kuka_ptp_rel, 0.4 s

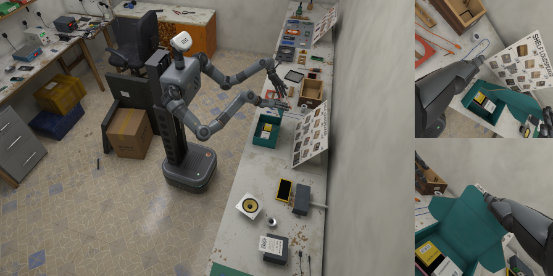R joints 53 29 -47 101 20 -69 50, 665 31 1059, 32 12 -94, 89 30 34, 28, tips 59 103 74, 33 142 97, 6 153 101, -22 144 97. L joints 31 18 18 99 49 -98 92, 651 261 1047, 25 -93 -26, -52 -36 78, 27, tips 59 -103 74, 33 -141 99, 6 -153 102, -22 -144 97. Torso joints 659. Base. Camera 810 -1252 2260, -28 59 -76, 92 38 -5

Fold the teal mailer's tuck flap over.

R: PTP_REL {A1 -3.29, A2 0.49, A3 -1.15, A4 2.28, A5 -4.47, A6 1.65, A7 1.88}
R: GRIP(26.6)
R: SET_thumb({thumb_x -1.8, thumb_y 0.9, thumb_z 0.0})
R: SET_index({index_x 0.7, index_y -1.7, index_z 1.5})
L: PTP_REL {A1 0.06, A2 0.02, A3 -0.02, A4 -0.13, A5 -0.01, A6 0.04, A7 -0.02}
L: GRIP(27.5)
